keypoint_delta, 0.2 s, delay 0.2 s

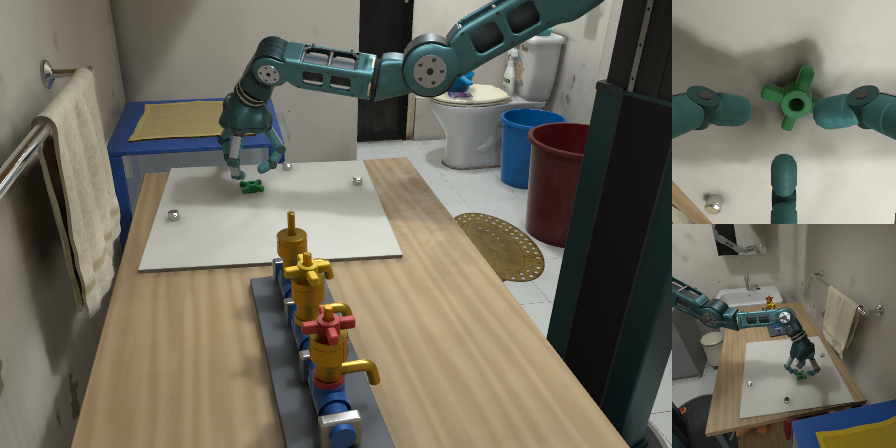R -174 456 1095, -7 100 1, 73 6 -68, 44, tips 0 -32 141, 26 15 139, -26 15 139. Base. Camera 504, 0 46 89, 100 0 0

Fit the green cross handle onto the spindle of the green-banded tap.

R498529500503499498494499502t500502496i500500498m500500498 B500500500
